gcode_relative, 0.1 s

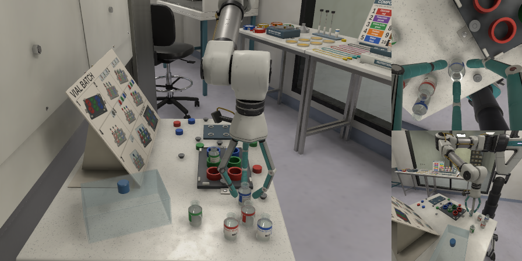R 397 -214 41, 0 0 -100, -99 -13 0, 39, tips 0 -26 199, 23 13 200, -22 13 200. Base. Camera 709 395 536, -27 -85 -45, -95 31 -1

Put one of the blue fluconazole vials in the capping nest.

G91 G1 X0.0 Y0.0 Z0.0 A0.0 B0.0 C0.0 S33.6
M100 (thumb) 0.0 4.1 0.0
M100 (index) -5.0 -3.1 0.1
M100 (middle) 4.5 -3.1 0.1
